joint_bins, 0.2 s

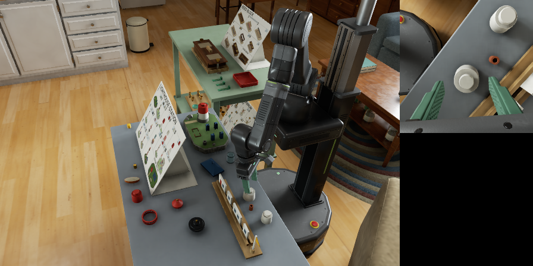R joints -42 49 99 21 34 -109, 384 267 819, -14 14 -98, 73 69 -1, 61. Torso joints 484. Base. Camera 815 984 1739, -24 -74 -63, -95 31 -1

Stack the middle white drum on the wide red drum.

128 133 128 133 121 122 142 128 128 128 128
